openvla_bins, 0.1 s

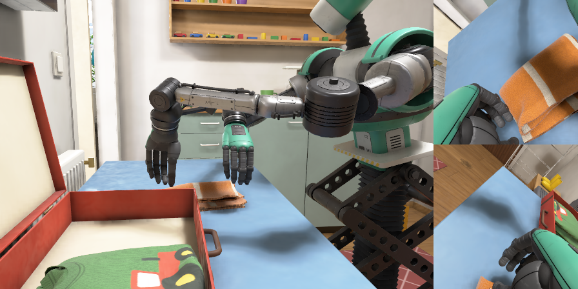R 67 84 853, -1 99 17, 10 17 -98, 23, tips 15 28 124, 21 65 125, 4 65 125, -13 66 121, -28 68 109. L -113 86 818, 2 100 3, 25 2 -97, 22, tips 15 -28 124, 21 -65 125, 4 -65 125, -13 -66 122, -28 -67 110. Base. Camera 304, 1 -99 -17

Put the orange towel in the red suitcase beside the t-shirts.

129 124 132 128 132 129 60 128 128 128 128 128 128 128 128 128 128 128 128 128 128 128 129 125 128 130 128 128 60 128 128 128 128 128 128 128 128 128 128 128 128 128 128 128 128 128 128
